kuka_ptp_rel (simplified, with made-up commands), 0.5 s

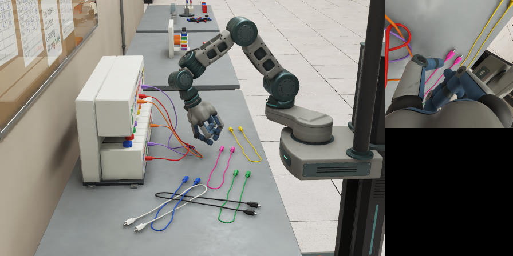R joints 54 -64 30 102 -25 77 -129, 412 -31 60, -50 1 -87, -82 31 48, 6, tips 0 -28 157, -23 0 94, 0 -4 147, 16 0 122. Torso joints 575. Base. Camera 565 1698 789, -3 -93 -37, -100 4 -1

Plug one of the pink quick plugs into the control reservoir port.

PTP_REL {A1 0.55, A2 -0.94, A3 1.20, A4 0.03, A5 1.66, A6 -1.31, A7 -1.64}
GRIP(5.4)
